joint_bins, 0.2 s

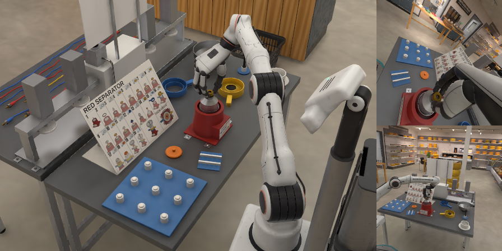R joints 61 48 47 -6 122 -152, 474 -495 970, 3 2 -100, 65 76 3, 23, tips 21 40 177, 34 83 178, 9 85 177, -14 57 90, -30 56 81. Torso joints 424. Base. Camera -19 950 2086, 29 -71 -65, -93 -38 0

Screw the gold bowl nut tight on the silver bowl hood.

128 128 128 128 128 128 15 128 129 129 128 126 128 128 127 129 128 128 125 128 129 125 128 128 128 128
